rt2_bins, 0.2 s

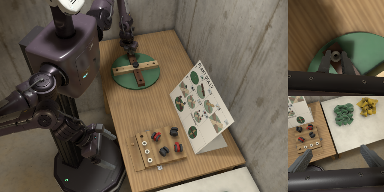R 390 -312 445, 60 24 -76, 40 -91 3, 110. L 85 567 64, 1 31 -95, 100 -4 -1, 22. Base. Camera 650 -731 1393, -21 58 -79, 93 37 3

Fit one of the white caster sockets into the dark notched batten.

0 128 128 128 128 128 128 0 127 128 125 128 128 128 254 128 128 128
